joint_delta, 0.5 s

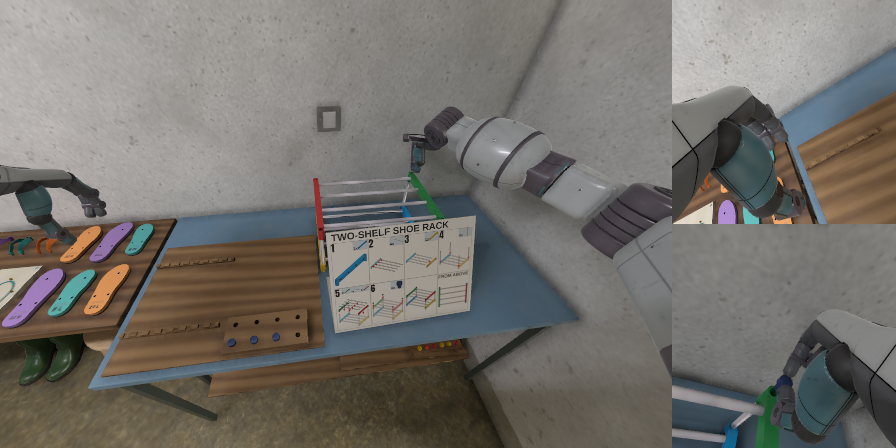R joints 90 48 -71 74 47 -59 46, 937 -409 230, 11 -3 -99, 96 -25 11, 4, tips 24 42 132, 26 77 135, 8 56 79. L joints 84 88 -60 113 -104 63 -151, 618 511 335, -3 -2 -100, -100 -1 3, 70, tips 21 -13 153, 30 -103 154, 6 -103 155. Torso joints 513. Base. Head -7 43. Camera 174 -10 690, 72 -9 -69, -12 -99 0

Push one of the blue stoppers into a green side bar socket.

R491499500498494508504496t501503499i500497499m500499501 L500500500500500500500499t500500500i500500500m500500500 B500500500
